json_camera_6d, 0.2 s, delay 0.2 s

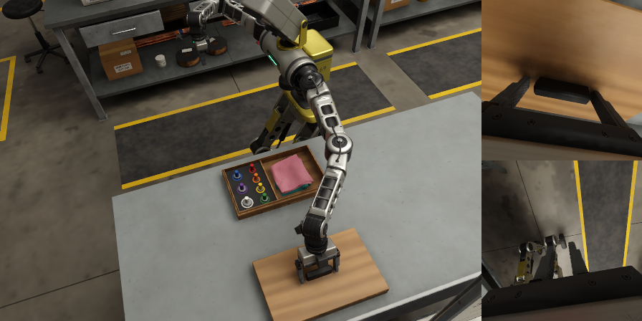R -176 -465 1729, 8 62 78, -32 -72 61, 26. L 251 364 1197, 17 83 54, 95 -28 14, 110. Base. Camera 1238, -8 -62 -78
{"right": {"position": [-0.176, -0.465, 1.729], "rotation": [-0.943, 0.299, -0.145, -0.323, -0.722, 0.612], "gripper": 0.026}, "left": {"position": [0.251, 0.364, 1.197], "rotation": [-0.264, -0.488, 0.832, 0.950, -0.282, 0.136], "gripper": 0.110}, "base": [0.000, 0.000, 0.000]}

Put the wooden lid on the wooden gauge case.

{"right": {"position": [-0.176, -0.465, 1.729], "rotation": [-0.943, 0.299, -0.145, -0.323, -0.722, 0.612], "gripper": 0.026}, "left": {"position": [0.251, 0.364, 1.197], "rotation": [-0.270, -0.486, 0.831, 0.948, -0.287, 0.140], "gripper": 0.085}, "base": [0.000, 0.000, 0.000]}
